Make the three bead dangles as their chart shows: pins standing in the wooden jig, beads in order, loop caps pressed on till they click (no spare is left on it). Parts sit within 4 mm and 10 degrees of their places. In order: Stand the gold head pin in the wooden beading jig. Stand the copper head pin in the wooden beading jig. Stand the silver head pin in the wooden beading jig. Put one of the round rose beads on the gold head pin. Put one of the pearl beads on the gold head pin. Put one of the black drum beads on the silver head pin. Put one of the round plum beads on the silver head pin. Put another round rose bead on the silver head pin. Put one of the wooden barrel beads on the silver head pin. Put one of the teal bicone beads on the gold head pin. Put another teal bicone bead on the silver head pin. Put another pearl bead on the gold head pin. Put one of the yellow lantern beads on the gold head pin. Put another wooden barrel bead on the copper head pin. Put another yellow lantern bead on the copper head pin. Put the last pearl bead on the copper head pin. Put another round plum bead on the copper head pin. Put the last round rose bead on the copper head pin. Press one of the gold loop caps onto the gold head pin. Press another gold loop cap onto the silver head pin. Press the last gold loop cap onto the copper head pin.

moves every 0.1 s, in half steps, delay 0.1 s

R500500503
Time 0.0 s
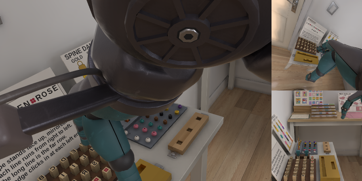C530 R489549299499600500448499585093t515490622i521603619m504605623r487605619l472601598e529511280

B500495500
B500482500
B500466500
B500456500
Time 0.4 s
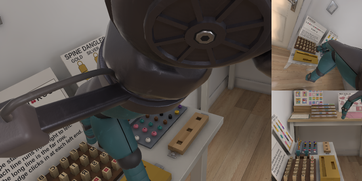C530 R495549302500600501448499585093t515490622i521603619m504605623r487605619l472601598e535511284

B500456500
B500463500
B500479500
R494502499
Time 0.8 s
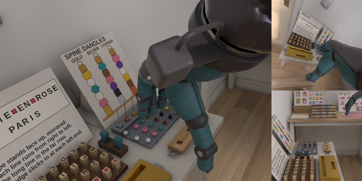C530 R509548311499600500448499585093t515490622i521603619m504605623r487605619l472601598e547511292

hold
hold
hold
hold
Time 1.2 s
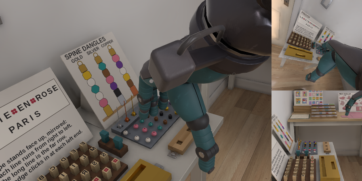C530 R508549310499600500448499585093t515490622i521603619m504605623r487605619l472601598e547511292

hold
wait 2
Ri499500500m500493501r500498501
Ri497500500m500469498r500479503l500492504
Ri495500500m501450485r500454495l502470507
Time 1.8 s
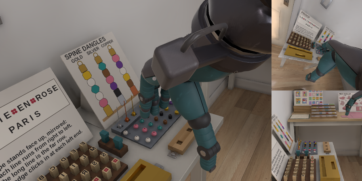C530 R508549310499600500448499585093t515490622i521603619m504601624r487604620l472601599e548511292

Rm502446472r503436471l507443493
Ri497500500m502463471r504450461l510442472
Rm501483481
Rm501494492r501492485l504486477
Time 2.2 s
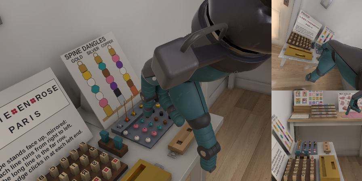C530 R508549310499600500448499585069t515490622i516603619m505544600r490540598l477546595e548511292

Rm500496493r500498496l501498492
Rt513506500i505493503m500495499r500495499l502497495
Rt516510501i506487504m500495499r500495499l502497496
Rt516518503i506487504m500495499r501495498
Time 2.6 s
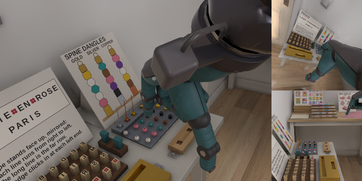C530 R508549310499600500448499585060t522493622i518600620m506535590r491531584l482532572e548511292

Rt512526502i504487502m500497501r501497496l501497496
Rt511528500i503487502m500498502
Rt509530496i501487501m500500503
Rt507530493i500487500m500500504
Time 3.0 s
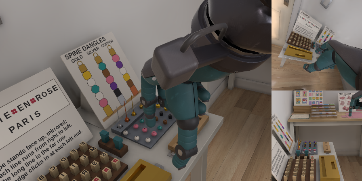C530 R508549310499600500448499585021t538521624i524582624m506531591r492527580l483528568e548511292

Rt505529491i499487499m500500504
Rt503523490i499487499
Rt501518489i498487498
Rt500514487i499487497
